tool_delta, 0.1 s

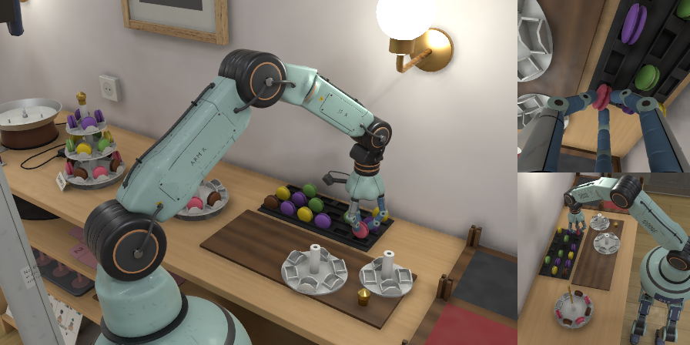R 248 745 1095, 1 100 0, 69 -1 72, 23, tips 0 -19 147, 16 10 147, -17 10 147. Base. Camera 1656, -1 48 88, 100 1 0

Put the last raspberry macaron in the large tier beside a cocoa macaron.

R522490484500500506485t500504499i495496498m504498498
